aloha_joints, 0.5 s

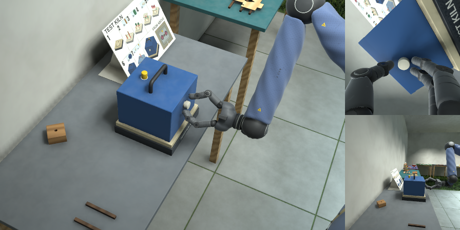R joints 118 5 -145 127 -73 -91 83, 810 -25 975, 96 28 -3, -21 64 -74, 42, tips 0 -33 177, 15 32 178, -15 32 178. Torso joints 571. Base. Camera 138 933 2164, 42 -54 -73, -75 -66 5
[2.060, 0.090, -2.538, 2.208, -1.278, -1.589, 1.446, 0.28, 0.000, -0.033, 0.177, 0.015, 0.032, 0.178, -0.015, 0.032, 0.178, 0.571, 0.000, 0.000, 0.000]

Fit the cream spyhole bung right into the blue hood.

[2.053, 0.110, -2.523, 2.217, -1.273, -1.598, 1.418, 0.28, 0.000, -0.033, 0.177, 0.015, 0.032, 0.178, -0.015, 0.033, 0.178, 0.571, 0.000, 0.000, 0.000]
